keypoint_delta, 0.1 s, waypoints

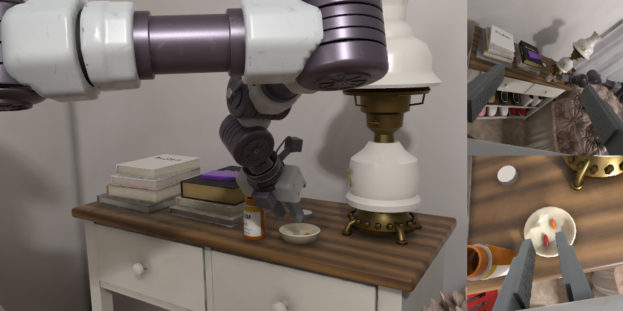R 101 273 875, 37 75 54, 82 0 -57, 28. L -613 -72 861, 88 22 42, 47 -42 -77, 104. Camera 1145, -1 17 99, 100 3 0

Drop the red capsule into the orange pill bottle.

R503503503497500501498500502 L499500500501501500501501500
